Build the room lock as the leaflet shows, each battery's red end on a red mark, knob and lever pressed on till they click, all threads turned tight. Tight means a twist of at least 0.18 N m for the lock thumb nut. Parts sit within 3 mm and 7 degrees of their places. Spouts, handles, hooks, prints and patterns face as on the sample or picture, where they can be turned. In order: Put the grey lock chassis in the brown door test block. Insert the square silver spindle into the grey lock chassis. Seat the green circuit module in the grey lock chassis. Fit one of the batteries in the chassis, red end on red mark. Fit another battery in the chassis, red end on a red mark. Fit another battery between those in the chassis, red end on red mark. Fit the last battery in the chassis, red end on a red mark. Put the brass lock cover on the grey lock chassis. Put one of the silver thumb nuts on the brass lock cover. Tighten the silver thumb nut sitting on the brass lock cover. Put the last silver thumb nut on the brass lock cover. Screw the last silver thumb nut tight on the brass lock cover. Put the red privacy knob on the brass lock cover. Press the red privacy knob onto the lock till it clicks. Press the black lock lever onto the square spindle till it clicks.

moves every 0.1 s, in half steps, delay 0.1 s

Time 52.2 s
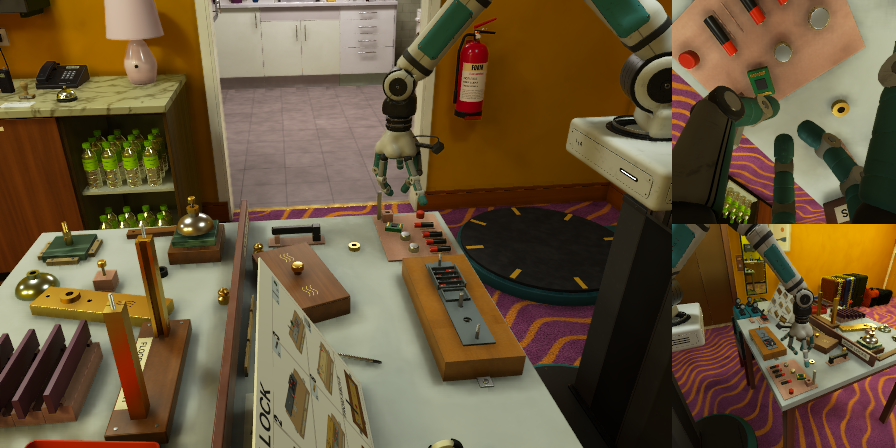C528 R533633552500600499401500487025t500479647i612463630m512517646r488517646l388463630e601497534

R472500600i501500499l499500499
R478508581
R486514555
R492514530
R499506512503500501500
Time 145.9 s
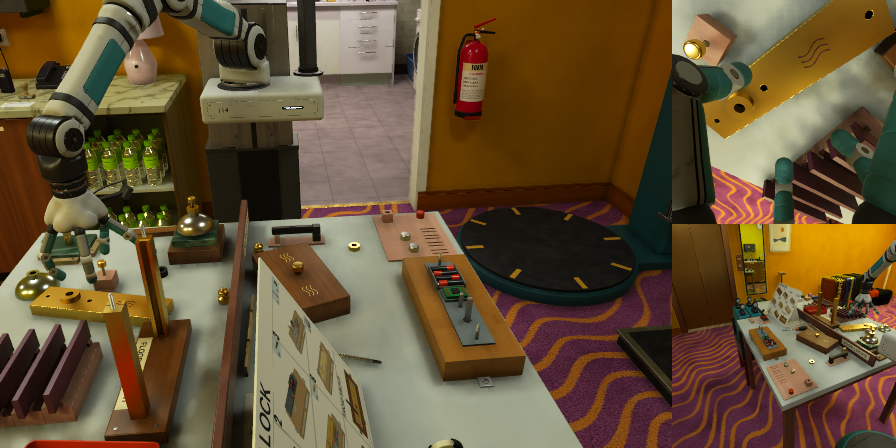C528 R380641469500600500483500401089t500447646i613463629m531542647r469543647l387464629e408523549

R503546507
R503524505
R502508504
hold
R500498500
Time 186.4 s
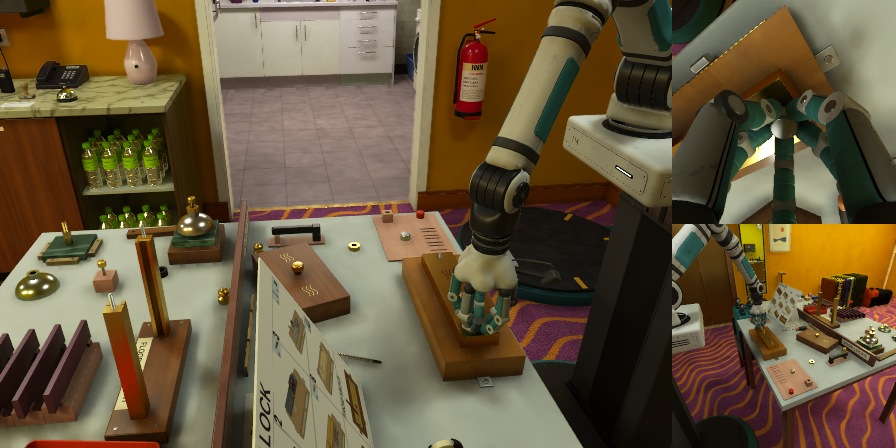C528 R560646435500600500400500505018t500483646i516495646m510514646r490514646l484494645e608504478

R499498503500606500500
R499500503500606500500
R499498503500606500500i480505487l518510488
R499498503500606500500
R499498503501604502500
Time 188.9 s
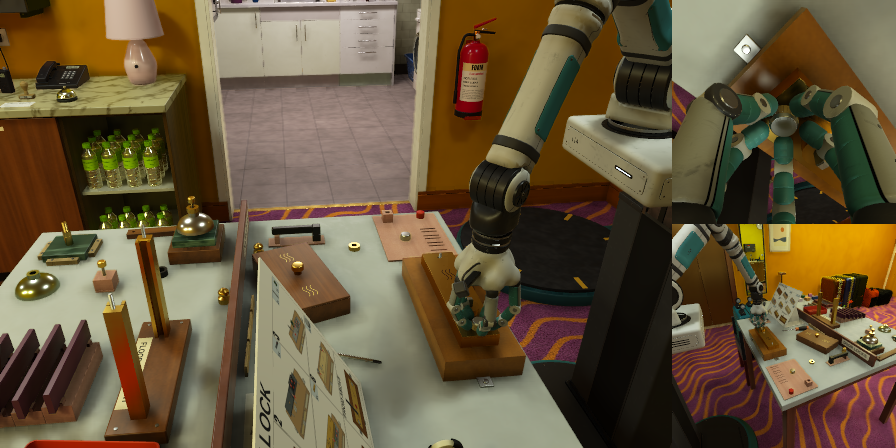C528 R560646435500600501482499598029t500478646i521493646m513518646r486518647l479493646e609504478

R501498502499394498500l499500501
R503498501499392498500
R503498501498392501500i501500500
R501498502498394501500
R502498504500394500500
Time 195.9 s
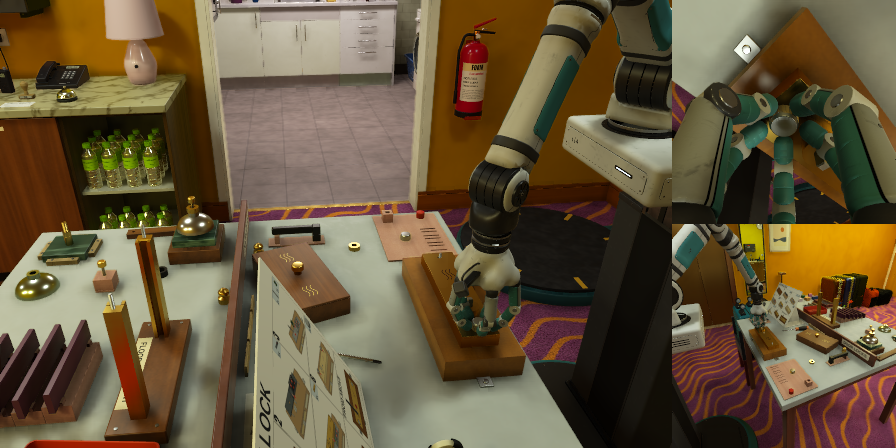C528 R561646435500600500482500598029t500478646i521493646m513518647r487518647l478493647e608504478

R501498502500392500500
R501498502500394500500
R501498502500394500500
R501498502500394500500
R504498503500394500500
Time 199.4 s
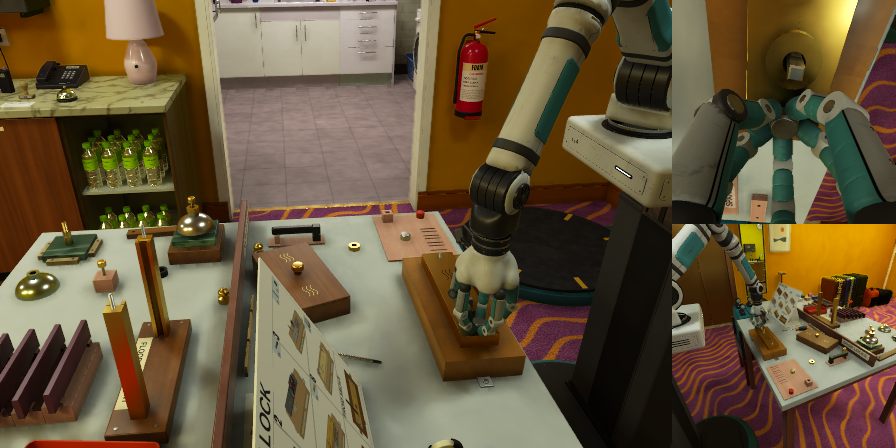C528 R560647435500600500570500429018t500483646i516494646m510514646r489513646l484495646e608505478

R501494502500604500500
R501496502500604500500
R501496502500604500500i479510486m486483487r515483487l522504487
R501494502500604500500
R501496502500604500500
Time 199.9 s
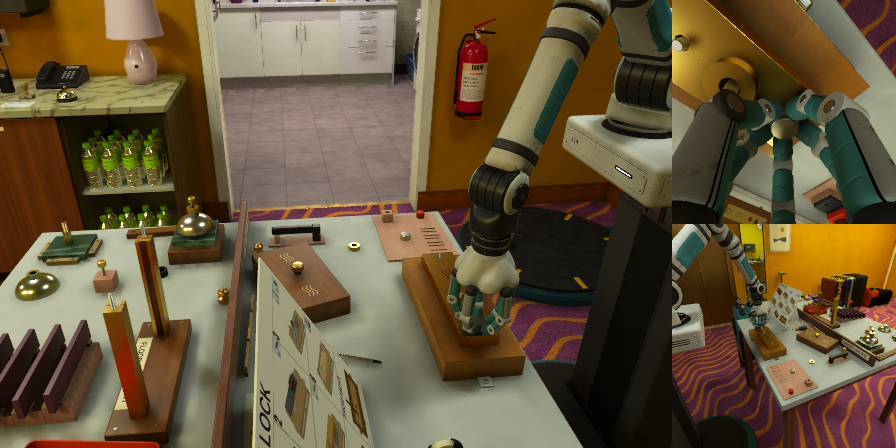C528 R560647435500600500472501404018t500483646i516494646m510514646r489513646l484495646e608505478

R501496502500604500500
R501494502500604500500
R501496502500604500500
R501496502501604502500
R501496502501604502500
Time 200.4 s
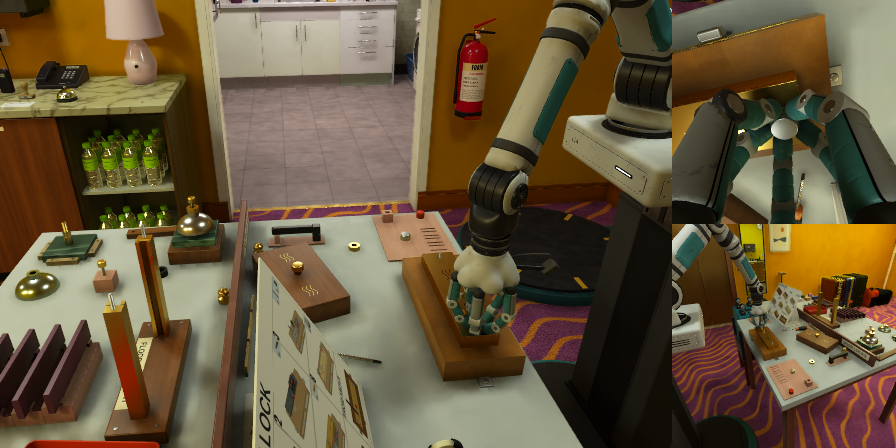C528 R560647435501600500408501460018t500483646i516494646m510514646r489513646l484495646e608505478

R501496502498604501500
R501496502498604501500
R501496502500604500500
R501496502500604500500
R501496502500604500500
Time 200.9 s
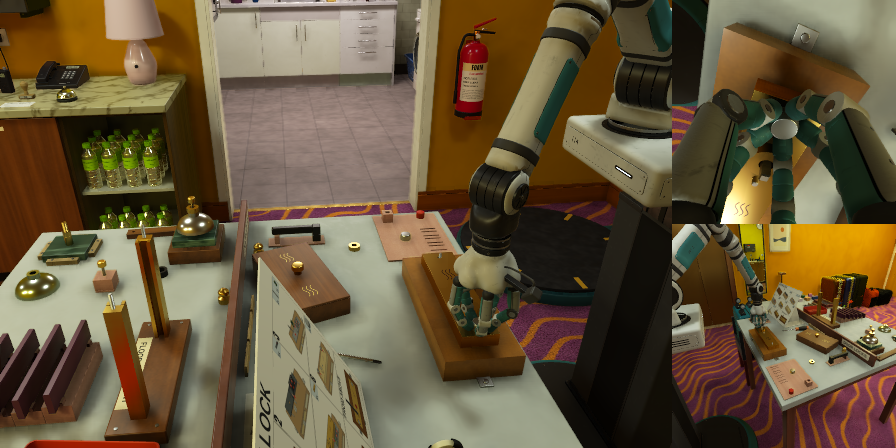C528 R561647435500600500421500561018t500483646i516494646m510514646r489513646l484495646e608505478

R501496502500604500500i479511485r516483486l522504486
R501496502500604500500
R502496504500604500500
R502496504500604500500t500513493i481509487m488484488r514485488l520504488
R502496504501604502500t500506497i491505495m494492495r507493495l510502495
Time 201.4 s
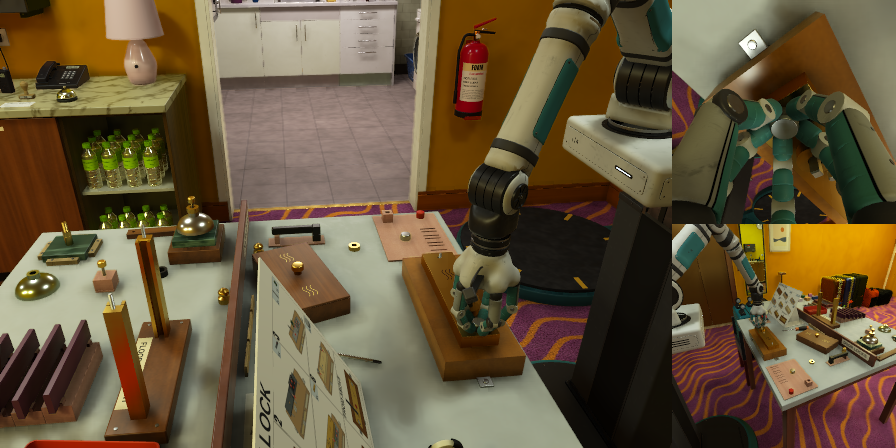C528 R560647434501600500506500600018t500483646i516494646m510514646r489513646l484495646e608505478

R502496504501604502500t500499500i499500500m500500501r500500501l500501500
R502496504498582501500i501500500m500501500r500501500l499500500
R501496502500540500500m500501499
R501498502500510500500t500500499i501501499m500501499r500500499l500500499
Rt500499499i502500499m501501499r499501499l499499499
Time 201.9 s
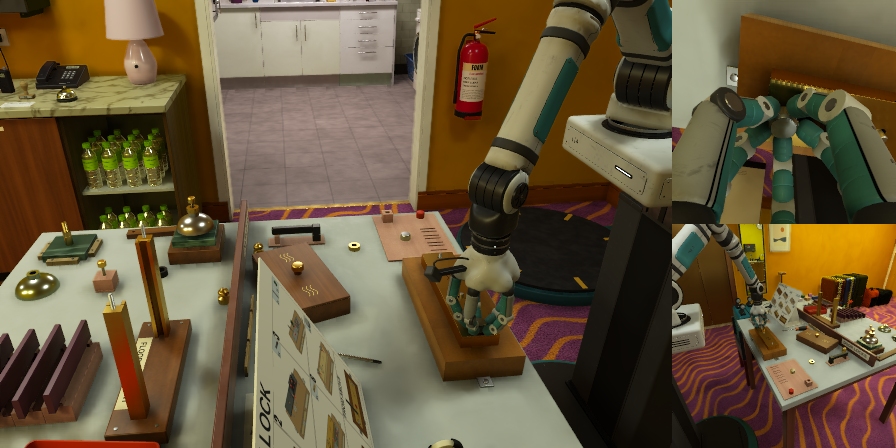C528 R560647435500600500559500581022t500481646i518493647m511516647r487515647l482495647e608505478

Rt500497499i503500499m501502499r498502499l498498499
Rt500498500i502500500m501502500
R503496501500488500500t500499500r499501500
R503494501500470500500i501500500l499500500
R502494504500442500500r500501500
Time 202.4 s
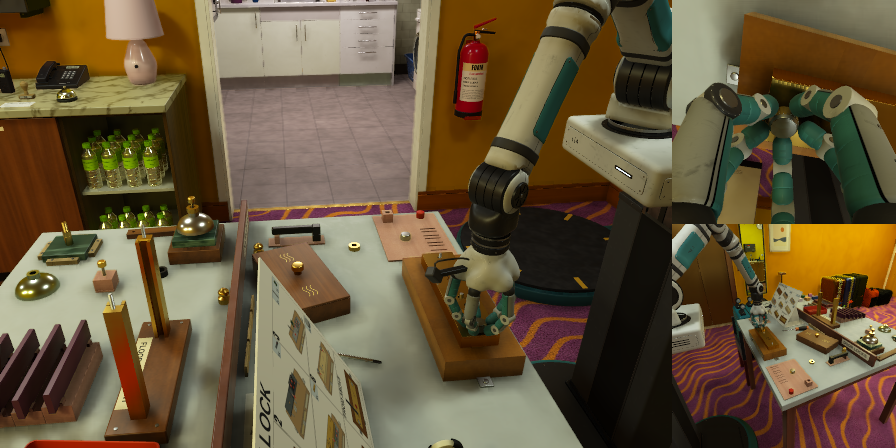C528 R560646434500600500550500586027t500479646i520493646m512518646r486517646l480493646e608504478

R502496504500414500500t500499500i501500500m501500500r501501500
R502498504500398500500t500499501l499500501
R503498501500394500500
R503498501500394500500
R501498502500394500500m500501501
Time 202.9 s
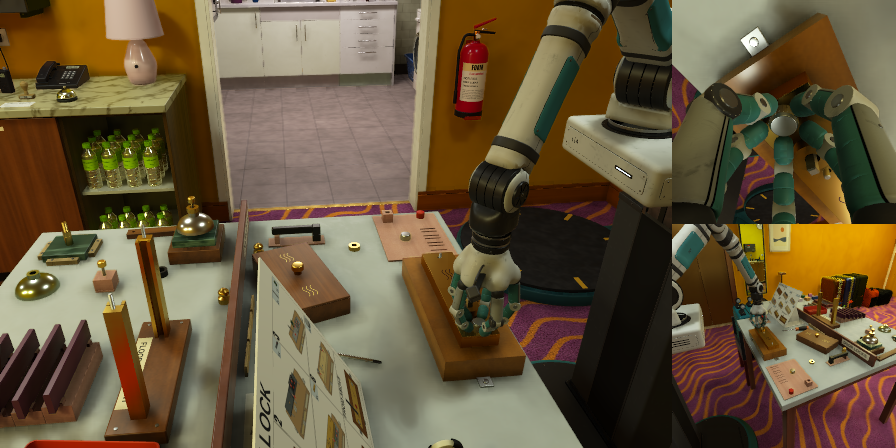C528 R560646435500600500472500596028t500478646i521493646m513517646r487518646l479493647e608504478

R501498502500392500500
R502498504500392500500
R504498503499394498500
R503498501499394498500
R501498502498394501500
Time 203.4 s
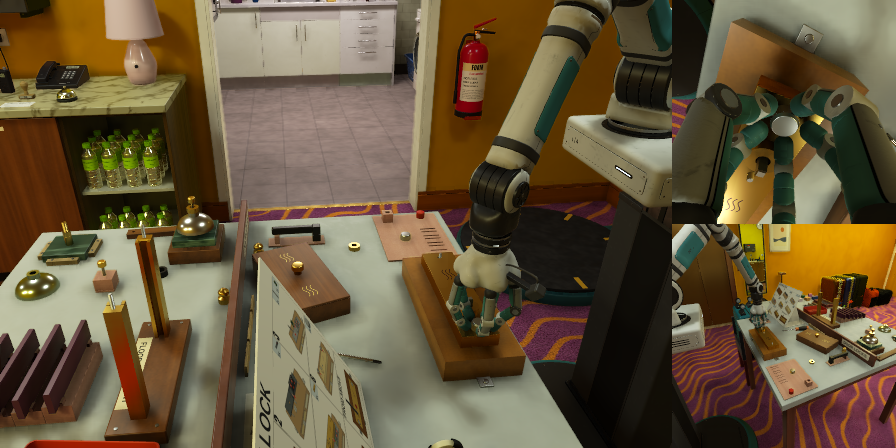C528 R561646435500600500404500529029t500478647i521493646m513519647r487518646l479493647e608504478

R501498502498394501500
R501498502500392500500
R501498502500392500500
R501498502500394500500
R502498504500394500500
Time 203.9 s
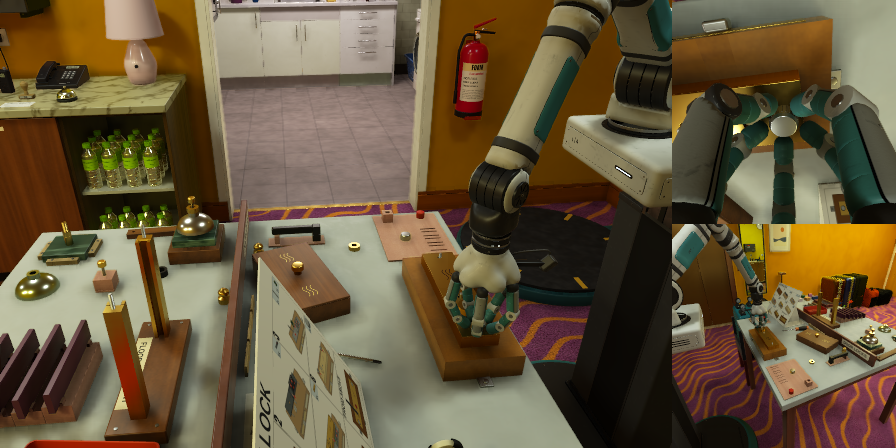C528 R560646435500600500431500428029t500478647i521493646m513519647r487518646l479493647e608504478

R504498503500392500500
R503498501500394500500
R501498502500394500500
R501498502500392500500
R501498502498392501500
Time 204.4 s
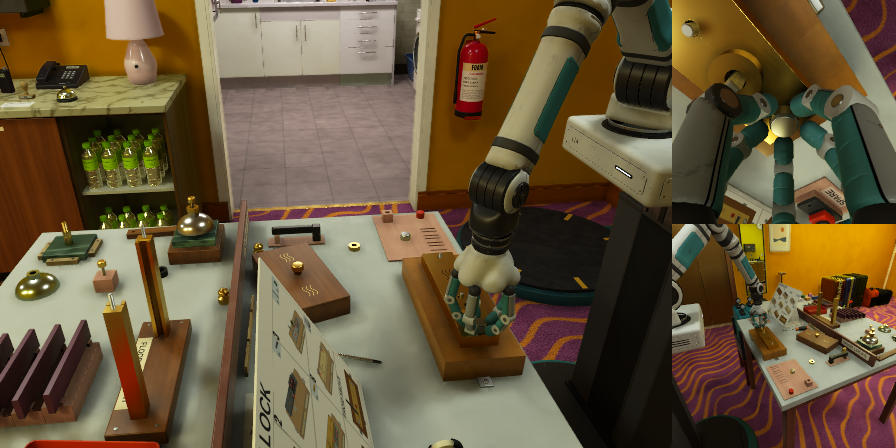C528 R560646435500600500523500403029t500478647i521493646m513519647r487518646l479493647e608505478

R503498501498394501500
R502498504500394500500
R502498504500394500500
R501498502500394500500
R503498501500392500500
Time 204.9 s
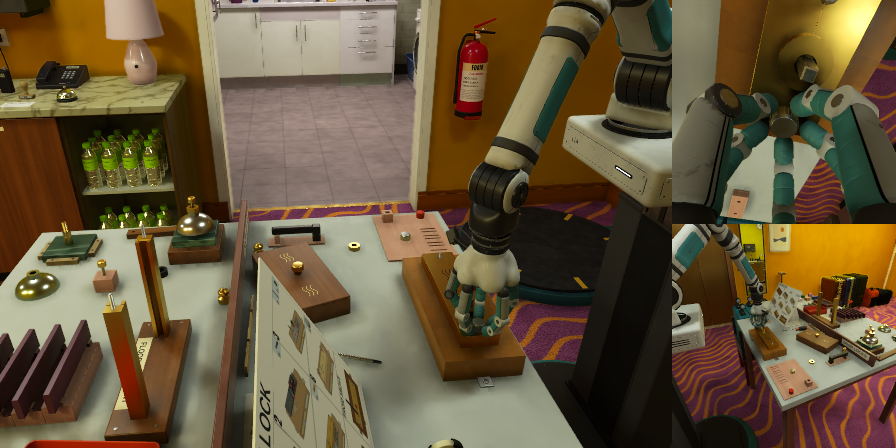C528 R560646435500600500590500457029t500478647i521493646m513519647r487518646l479493647e608504478

R503498501498392501500t500503500i498500501m498497500r501499501l503501500
R502498504498394501500t500505500i496501501m497495500r502497501l505502500
R502498504500406500500t500505500i495501500r503497500l506502499
R501500502500448500500i494502500m496495500r504495500l506502500
R503500501500496500500t500500499i494502499m499499499r504495499l501500499
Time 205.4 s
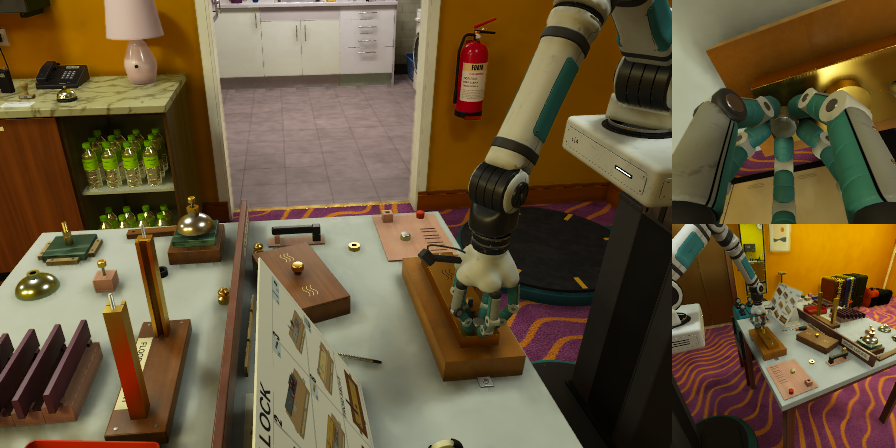C528 R560647435500600500589500546022t500481647i518494647m511515648r489516647l482494647e608504478

R504498503500534500500t500505497i494502496m496493495r504495496l507502496
R501500502500560500500t500512494i486505491m491486490r508488491l515505491
R501500502500584500500t500517491i479508485m486481486r512482486l523507485
R501496502501598502500i479508486r512481487
R501496502501604502500m486482486r511481487
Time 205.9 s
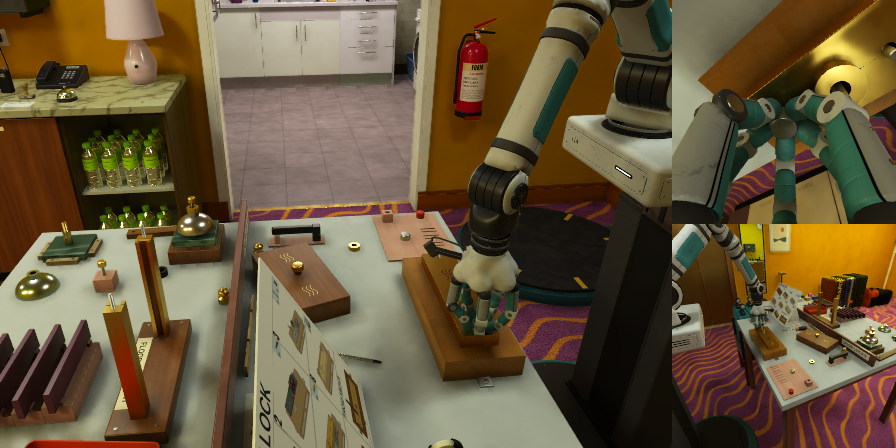C528 R560647435500600500599500489018t500483646i515494646m510513646r491515646l484495646e608505478

R503496501498604501500l523506486
R501496502498604501500i480509487
R501496502500604500500
R501496502500604500500
R501496502500604500500r510480487l523505486
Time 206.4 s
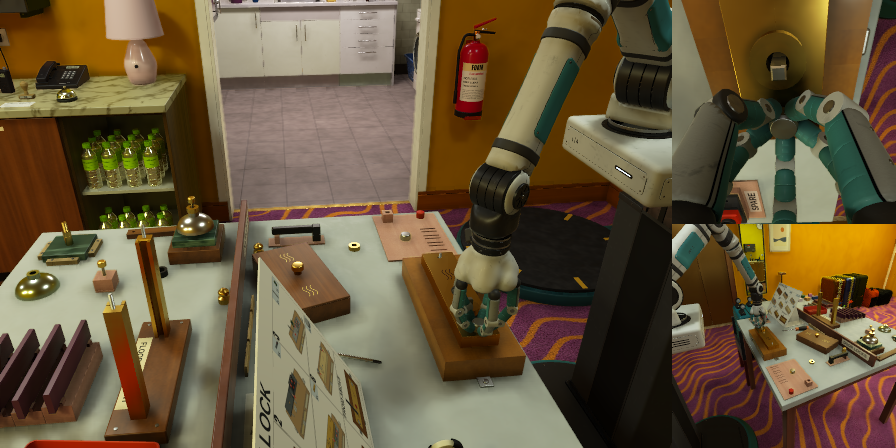C528 R561647435500600500547500412018t500483646i515494646m510514646r491515646l484495646e608505478

R501496502500604500500
R501496502500604500500
R501496502500604500500
R501496502500604500500
R501496502500604500500
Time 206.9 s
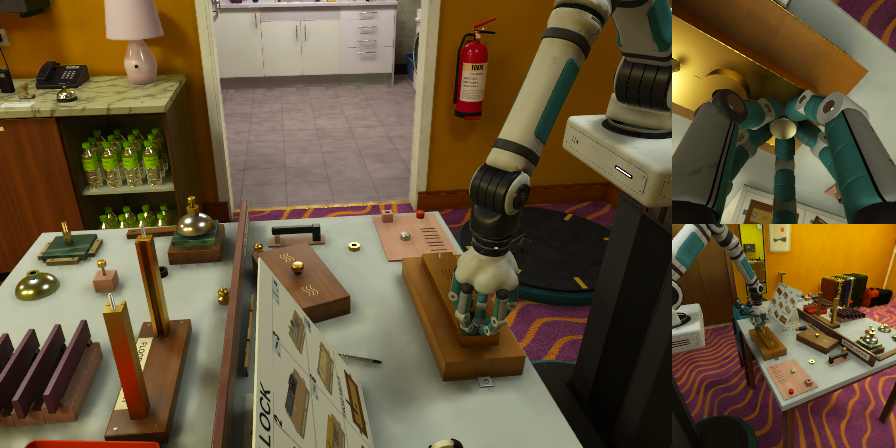C528 R561647435500600500462500407018t500483646i515494646m510514646r490515646l484495646e608505478

R501496502500604500500
R502496504500604500500i480510487r509480487
R502496504498604501500
R502496504498604501500
R502496504500604500500
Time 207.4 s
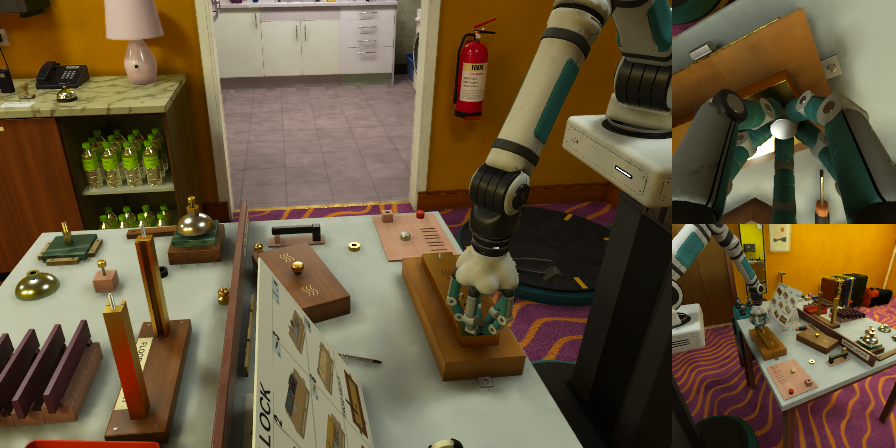C528 R561647434500600500402500479018t500483646i515495646m509514646r490514646l484495647e608505478

R502496504500604500500
R502496504500604500500
R502496504500604500500
R502496504500604500500
R502496504500604500500
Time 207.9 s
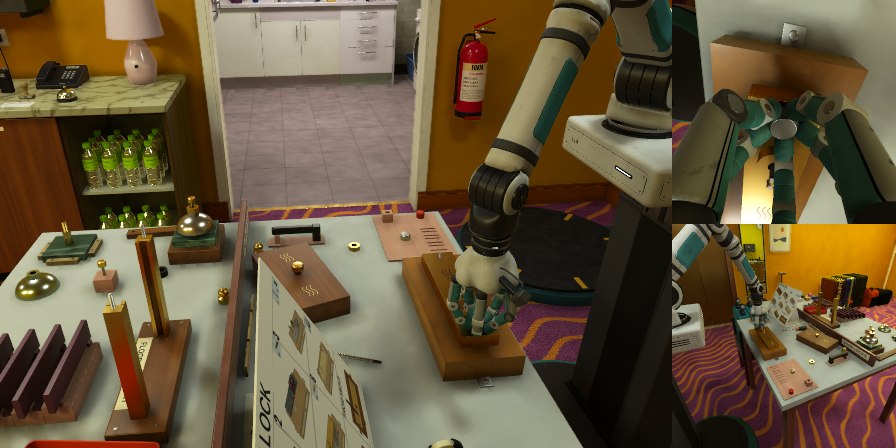C528 R560647434500600500427500569018t500483646i515495646m509514646r490514646l484495647e608505478

R502496504500604500500
R504496503500604500500
R504496503500604500500t500514492i482508488m489484488r509482488l521505487
R504496503500604500500t500506497i492504495m495492495r504491495l510503495
R504496503501604502500t500499500i500500501m499500500r500500501l500500501
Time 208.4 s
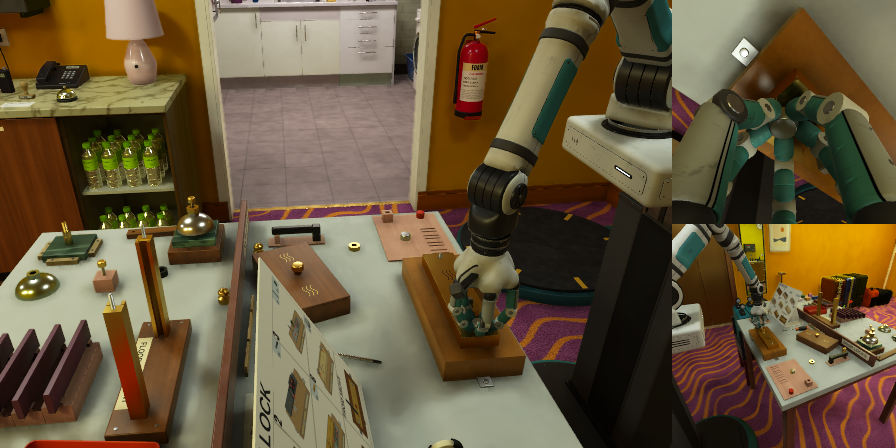C528 R560647435501600500516500599018t500483646i515495646m509514646r490514646l484495647e608505478

R504496503501582502500i501500500m500501500r499500500l499500500
R503498501500540500500r499500500
Rt500500499i500501499m500501499r499500499l500499499
R501498502t500499499i501500499m500501499r499501499l499499499
Rt500497499i503500499m501503499r497502499l497498499
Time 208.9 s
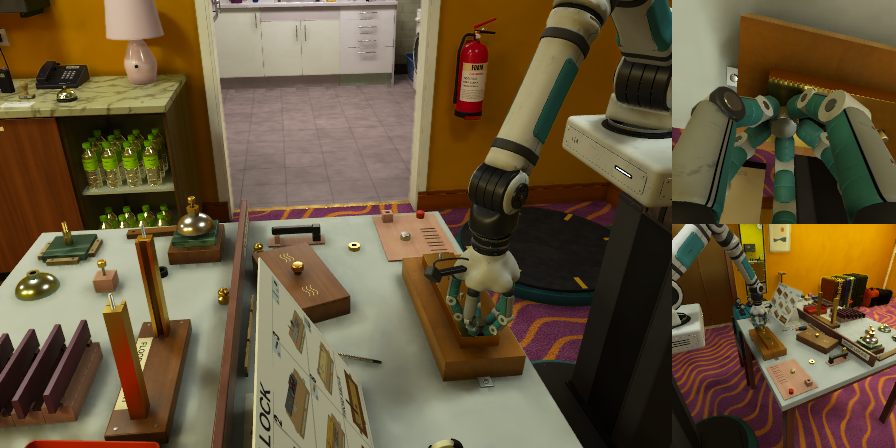C528 R560647435500600500559500581023t500480646i518493647m511515646r489516646l481494647e608505478

Rt500497500
Rt500499500m501503500r499501500l498499500
R501496502500486500500
R502494504500468500500m501501500
R502494504500440500500m501500500
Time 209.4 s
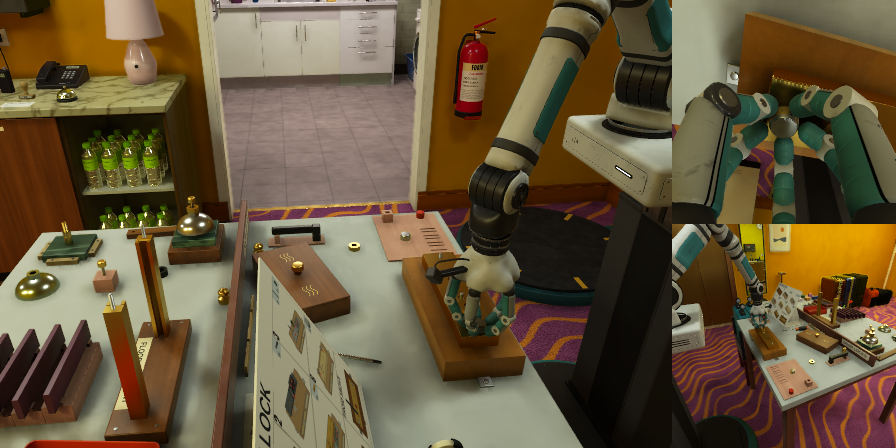C528 R560647434500600500553500585028t500478646i520493646m511518646r487518646l479493646e608505478

R504496503500412500500m501500501
R503498501500398500500
R501498502498394501500t500500501i501500501
R501498502498392501500
R501498502500392500500m501500500
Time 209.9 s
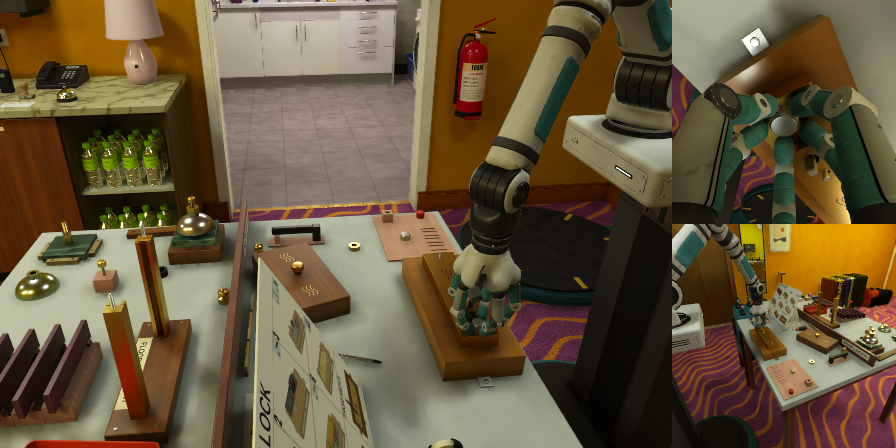C528 R560646435500600500461500592028t500478647i521493647m513518647r487518646l479493646e608504478

R501498502500392500500t500499500r500500501
R501498502500394500500
R502498504500394500500
R504498503500392500500
R503498501500392500500
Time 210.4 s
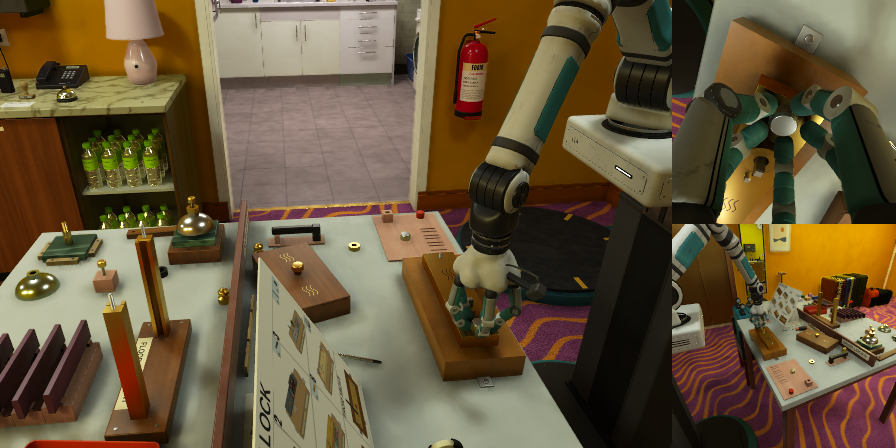C528 R560646435500600500404500526029t500477647i521493647m513518647r487518647l479493646e608504478

R501498502500394500500
R501498502500394500500
R501498502500392500500
R503498501500392500500
R504498503500394500500
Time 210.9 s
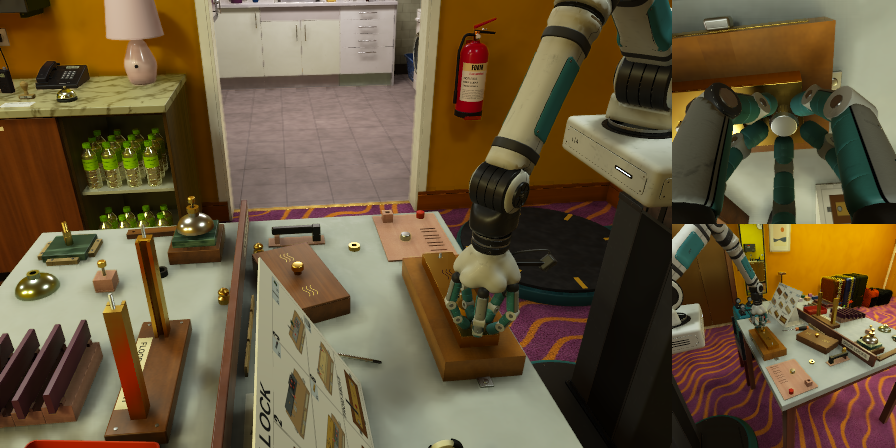C528 R560646435500600500426500433029t500477647i521493647m513518647r487518647l479493646e608504478

R502498504500394500500
R501498502500392500500
R501498502500392500500
R501498502500394500500t500502500i498501500m499499500r502498500l501501501
R501498502500394500500t500505500i494502500m497496500r503495500l504502501
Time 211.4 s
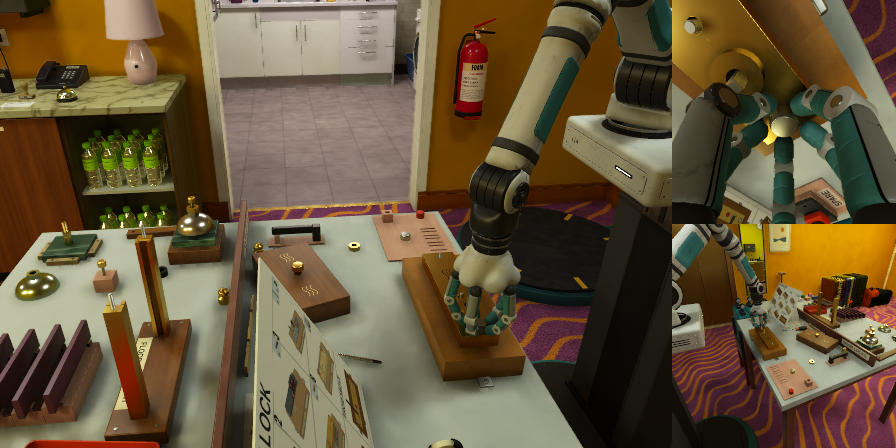C528 R560647435500600500516500401029t500477647i521493647m513518647r487518647l479493646e608504478

R503500501500396500500t500505500r503495500
R504500503500432500500t500505500i494502500m497496500r504495500l506502500
R502500504498482501500t500501500i499500499m497495500r501500499l502501499
R502500504498526501500t500508496i487504493m493490494r509490493l513504493
R501500502500554500500t500518489i474508482m485479483r517478482l526508482
